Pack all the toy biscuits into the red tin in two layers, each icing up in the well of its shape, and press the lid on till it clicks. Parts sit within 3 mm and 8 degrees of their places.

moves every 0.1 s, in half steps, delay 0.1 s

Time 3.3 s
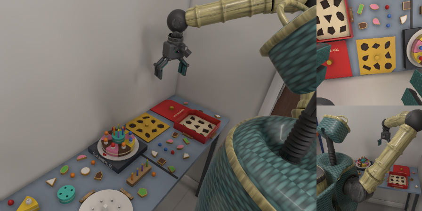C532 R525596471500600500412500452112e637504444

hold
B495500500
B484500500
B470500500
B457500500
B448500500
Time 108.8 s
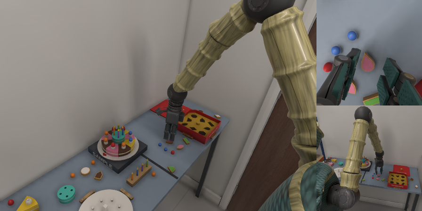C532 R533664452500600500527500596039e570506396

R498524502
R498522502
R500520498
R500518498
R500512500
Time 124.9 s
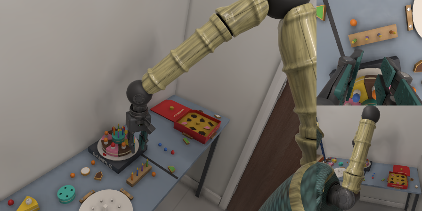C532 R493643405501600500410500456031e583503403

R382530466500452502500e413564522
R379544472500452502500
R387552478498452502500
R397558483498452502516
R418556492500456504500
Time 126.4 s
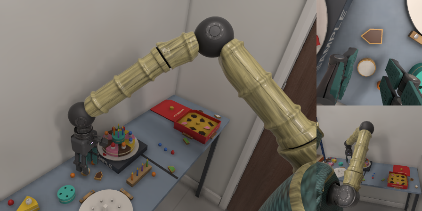C532 R449663395500600499461499408047e547536411

R498512498
R498522498502498500500
R498528500
R500526500
R500522500
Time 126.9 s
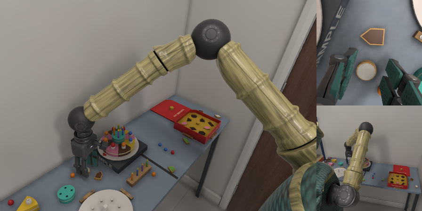C532 R449668395500600500462500408047e545538411

R500518500
R500514498
R500508498
hold
hold
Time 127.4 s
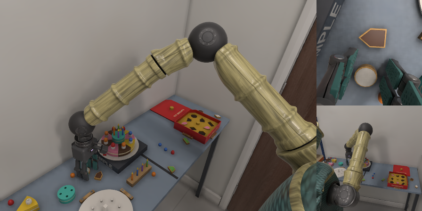C532 R449671395500600500462500408047e543540411

R500500500500500500460
R500500500500500500460
R500500500500500500460
R500500500500500500465
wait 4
R500486500
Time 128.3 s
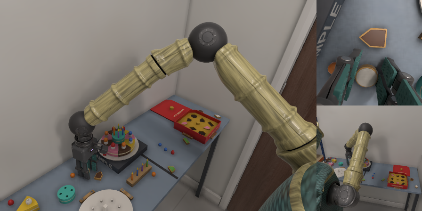C532 R449671395500600500462500408034e543540411

R502470500e514488505
R504446500e524476505
R508428500e532464502
R520418503500504500500e544452500
R540420506500510500500
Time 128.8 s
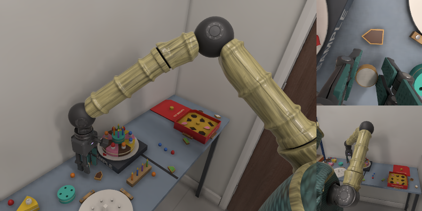C532 R450661395500600500462500408034e548535411

R562432511500512500500
R579450518498514498500
R597474525498516498500e579452518
R609492529500514498500e583456522
R614498536500514498500e585460520
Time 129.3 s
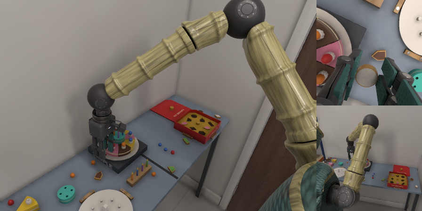C532 R468645399499600500451499413034e566519413

R614498540500516498500e587464518
R612500544500516498500e587470518
R608500549500514498500e585474518
R604500553500514498500e585478518
R601500557500516498500e585482516
